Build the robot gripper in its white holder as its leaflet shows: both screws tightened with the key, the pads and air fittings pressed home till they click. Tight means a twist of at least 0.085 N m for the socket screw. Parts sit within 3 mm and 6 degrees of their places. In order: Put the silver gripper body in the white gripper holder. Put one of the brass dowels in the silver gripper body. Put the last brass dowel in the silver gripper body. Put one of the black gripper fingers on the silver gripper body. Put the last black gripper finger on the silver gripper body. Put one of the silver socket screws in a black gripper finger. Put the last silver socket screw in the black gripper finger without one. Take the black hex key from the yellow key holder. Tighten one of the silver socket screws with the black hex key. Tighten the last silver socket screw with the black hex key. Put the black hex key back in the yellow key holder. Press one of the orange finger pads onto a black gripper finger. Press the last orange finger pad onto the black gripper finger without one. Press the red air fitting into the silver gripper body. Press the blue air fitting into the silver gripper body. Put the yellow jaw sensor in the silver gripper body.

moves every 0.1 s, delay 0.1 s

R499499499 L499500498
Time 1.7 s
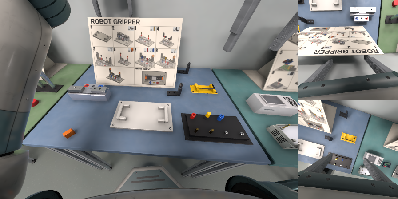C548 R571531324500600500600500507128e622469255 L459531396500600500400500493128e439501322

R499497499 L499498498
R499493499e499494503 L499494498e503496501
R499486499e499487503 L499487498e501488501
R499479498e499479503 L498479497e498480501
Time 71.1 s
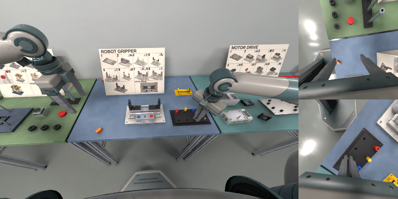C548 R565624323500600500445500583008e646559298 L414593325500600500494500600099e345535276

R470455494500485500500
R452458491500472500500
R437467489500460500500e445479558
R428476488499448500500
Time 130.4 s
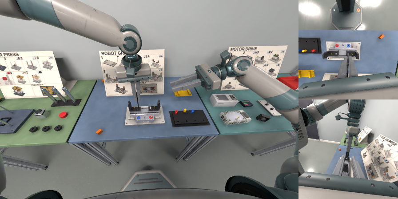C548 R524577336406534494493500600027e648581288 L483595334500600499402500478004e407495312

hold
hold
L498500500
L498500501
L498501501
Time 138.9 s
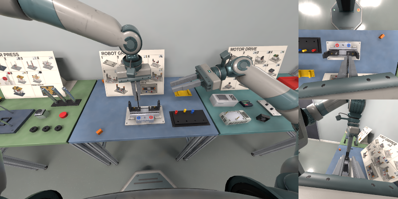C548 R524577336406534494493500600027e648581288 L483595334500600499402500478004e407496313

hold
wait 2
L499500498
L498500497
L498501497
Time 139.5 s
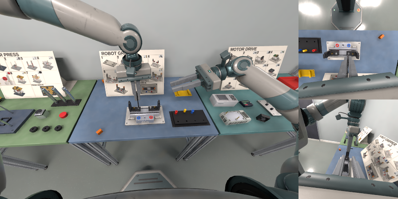C548 R524577336406534494493500600027e648581288 L483594334500600499402500478004e407495312

L499502497
L499503498
L499504499
L499503499
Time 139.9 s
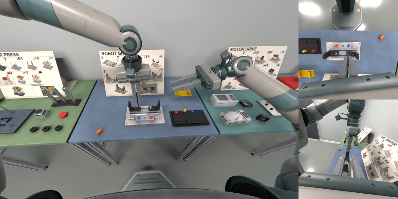C548 R524577336406534494493500600027e648581288 L483595333500600499402500478004e407495313

hold
hold
L499499499
L499497499
L499496499
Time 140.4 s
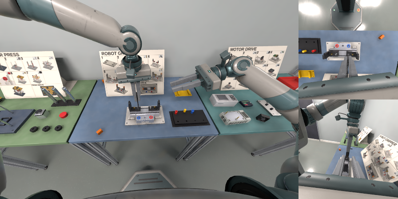C548 R524577336406534494493500600027e648581289 L483595333500600499402500478004e407496313

hold
hold
hold
hold
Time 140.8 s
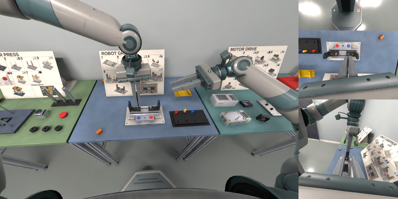C548 R524577336406534494493500600027e648581288 L483594333500600499402500478004e407495312

L499500502
L498500504
L498501503
L498502501
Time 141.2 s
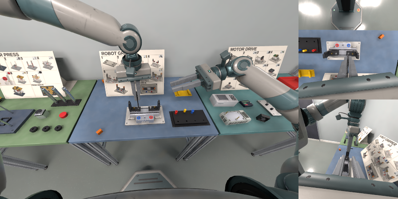C548 R524577336406534494493500600027e648581288 L483594334500600499402500478004e407496313

L499503499
L499504499
hold
hold
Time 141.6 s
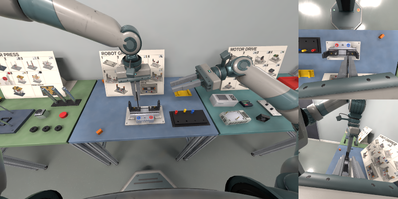C548 R524577336406534494493500600027e648581288 L483595335500600499402500478004e407496313

hold
L499501499
L499501499500501500500
L499501498500506500500
L499501498500513500500
L500501498501521500500e499507504
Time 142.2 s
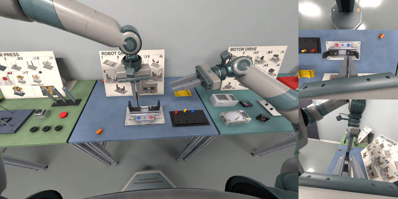C548 R524577336406534494493500600027e648581288 L483595335500600499402500480004e407497313

L500501499500527500500
L500501499500530500500
L499501499500532500500
L499501499500532499500e495513505
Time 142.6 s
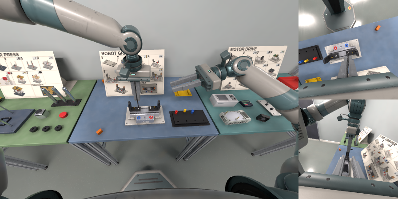C548 R524577336406534494493500600027e648581288 L483595335499600500400499507004e406499315

L499501498500532499500
L499501499500532500500
L499501498500532500500
L499501499500532500500
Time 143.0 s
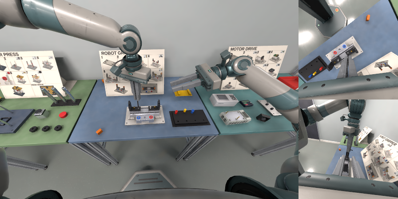C548 R524576336406534494493500600027e648581288 L483595335500600500410500543004e404502316

L499501498500531500500e497512506
L499501498500528500500
L499501498500523500500
L499501499500515500500
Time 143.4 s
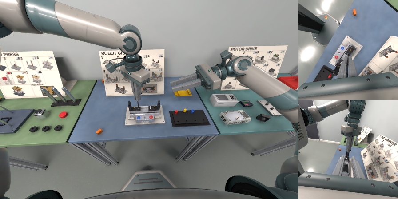C548 R524577336406534494493500600027e648581288 L484595334500600500431500572004e403506317

hold
hold
hold
hold
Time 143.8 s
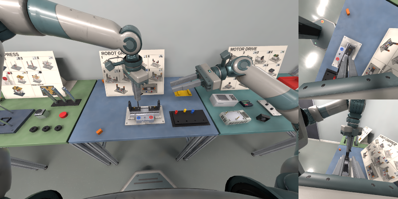C548 R524577336406534494493500600027e648581288 L484595334500600500441500580004e403508318

L499500498
L500498498
L500499498
L500499498500501500500
L499500498500505500500
L499500498500511500500
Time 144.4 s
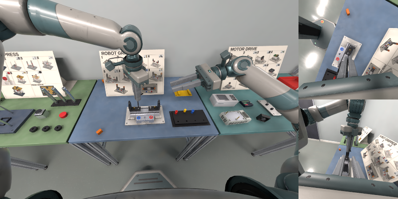C548 R524577336406534494493500600027e648581288 L484595334500600500441500581004e403507318

L499500498500518500500e499505502
L499500498500523500500
L499500498500526500500
L499500498499527500500
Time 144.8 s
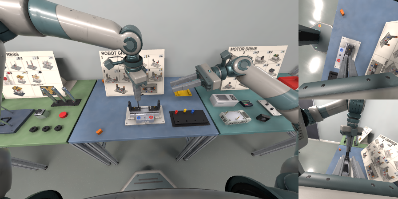C548 R524577336406534494493500600027e648581288 L484595334500600500456500590004e403508318

L499500498499528500500
L499500498499528500500e499509504
L499500498500527500500
L499500498500527500500
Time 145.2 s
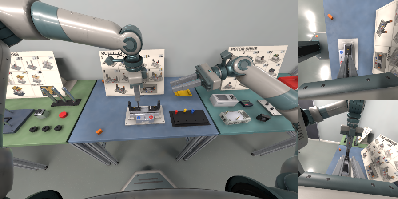C548 R524577336406534494493500600027e648581288 L484595334499600500487500599004e402511320

L499500498500527500500
L499500498500527500500
L499500498500527500500
L499500498500527500500e499508503
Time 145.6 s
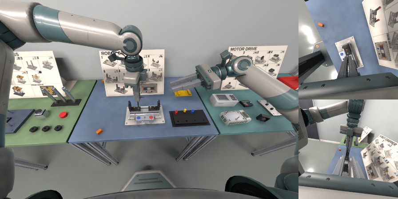C548 R524577336406534494493500600027e648581288 L484595334499600500519500598004e401514321

L499499498500527500500
L499499498499527500500
L499499498499524500500
L499499499499519500500
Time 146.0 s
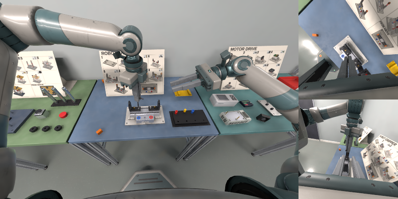C548 R524577336406534494493500600027e648581288 L484595333499600500549500587004e401516321

L499500499500508499500
L499501499500499499500
L499502499500495499500
hold
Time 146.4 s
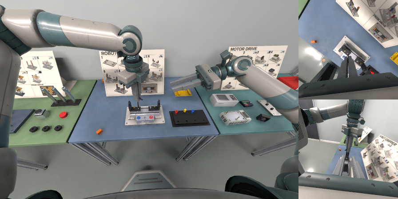C548 R524577336406534494493500600027e648581288 L484595333500600500561500579004e400518322

hold
hold
hold
L499500498500512500500e501499500
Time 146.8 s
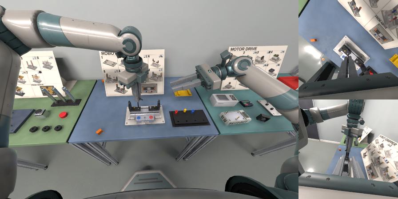C548 R524577336406534494493500600027e648581288 L484596333500600500558500581004e400518322

L499500497500525500500
L499500497500542500500
L498500497500552500500
L498499498500559500500
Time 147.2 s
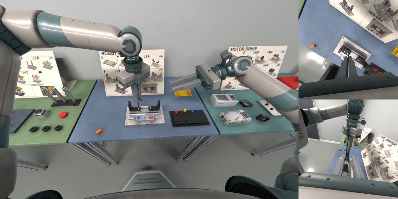C548 R524577336406534494493500600027e648581288 L484596333500600500576500565004e400519322

L497499498500561499500e496515503
L498500499500561499500
L498500499500561500500
L498500499500561500500
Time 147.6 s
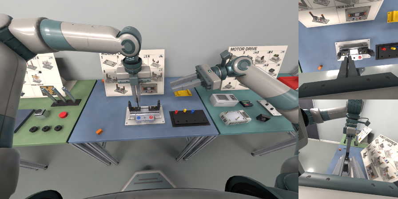C548 R524577336406534494493500600027e648581288 L483596333500600500600500501004e399524323

L498500499500562500500e499517504
L498500500500562500500
L498500500500560499500e498513502
L498499500500553499500
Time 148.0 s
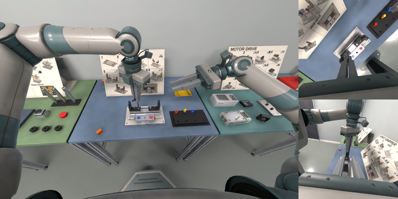C548 R524577336406534494493500600027e648581288 L483596333500600500576501435004e399529324

L499499500500544499500
L499499499500528500500
L499499499500514500500
hold
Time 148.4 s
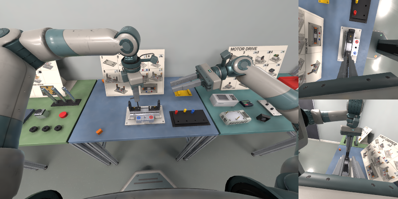C548 R524576336406534494493500600027e648581288 L483596333500600500531500405004e398532325

hold
hold
L499496498500494500500
L499492498500487500500
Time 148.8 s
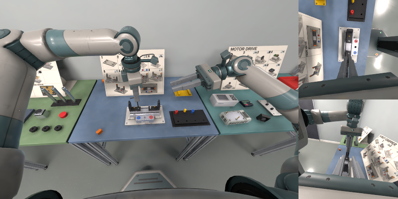C548 R524576336406534494493500600027e648581288 L482596333500600500528500404004e398533325

L499491498500477500500
L499494498500468500500e500490498
L500497498500456500500e501489498
L500499498500446500500
